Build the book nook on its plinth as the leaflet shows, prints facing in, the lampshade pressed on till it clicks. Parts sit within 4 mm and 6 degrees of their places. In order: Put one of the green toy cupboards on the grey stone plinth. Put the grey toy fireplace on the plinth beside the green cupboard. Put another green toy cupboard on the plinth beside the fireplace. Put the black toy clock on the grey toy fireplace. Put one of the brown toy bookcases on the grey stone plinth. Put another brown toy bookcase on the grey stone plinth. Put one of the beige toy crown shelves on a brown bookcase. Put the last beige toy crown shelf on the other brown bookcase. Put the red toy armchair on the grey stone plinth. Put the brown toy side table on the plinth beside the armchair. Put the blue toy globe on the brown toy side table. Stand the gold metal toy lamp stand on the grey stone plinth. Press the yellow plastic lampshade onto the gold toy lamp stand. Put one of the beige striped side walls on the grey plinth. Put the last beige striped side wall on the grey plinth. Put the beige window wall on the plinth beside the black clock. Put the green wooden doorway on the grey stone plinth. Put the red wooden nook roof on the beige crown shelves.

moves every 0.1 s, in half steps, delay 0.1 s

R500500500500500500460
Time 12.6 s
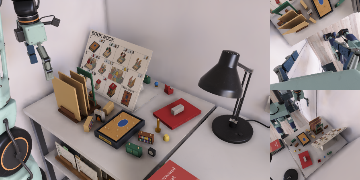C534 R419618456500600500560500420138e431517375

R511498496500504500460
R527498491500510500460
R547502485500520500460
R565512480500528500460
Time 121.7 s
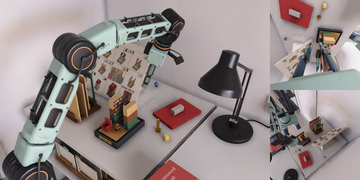C534 R516644478473593524464513408037e463577408

R565570540515544510500
R547580560514544511500
R525572578514542513500
R512560590515542516500
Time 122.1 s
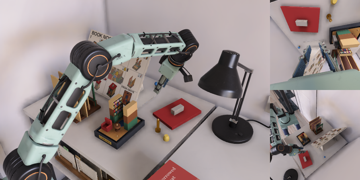C534 R528659488476588541436517425037e472584411

R506552598514542518500
R503546604516540519500
R501542605516538519500
R500540606516540523500
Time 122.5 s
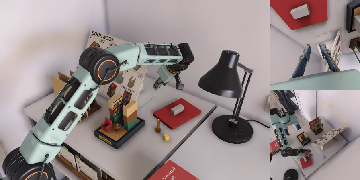C534 R530669509479580556415513449037e476592418

R496538609517538526500
R498536606513530519500
R496536605507520512500
R496536596503510508500
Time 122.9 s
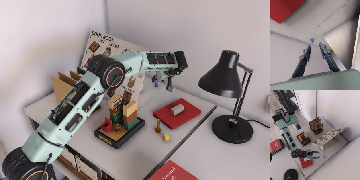C534 R530677532481571568404502471037e479603426

R497532581501504503500
R497528561
R498526541
R500518522
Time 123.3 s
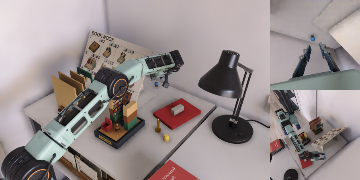C534 R529684547481571568404500474037e481620437

R500510509
hold
hold
hold
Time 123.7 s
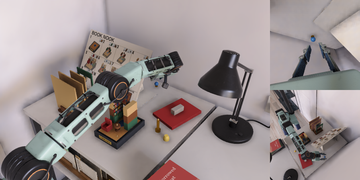C534 R529685549482571568403500474037e481624439

R501512498
R501524498
R503532499
R500532500
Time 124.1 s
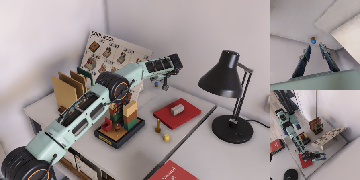C534 R529689549482571568403500474037e481625438

R500526500
R500518500
hold
hold
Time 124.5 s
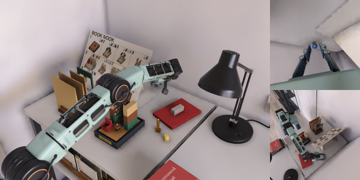C534 R529694549482571568403500474037e482627439

R500500500
hold
R500500500500500500463
R500500500
hold
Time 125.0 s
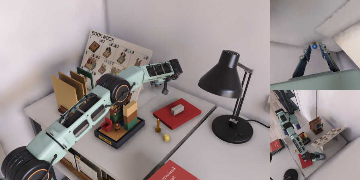C534 R529694549482571568403500474033e482627439

hold
hold
hold
hold
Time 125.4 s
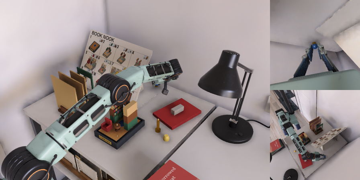C534 R529694549482571569403500474020e482627439

hold
Re512500488
Re521500479
Re521502479
Re520506481
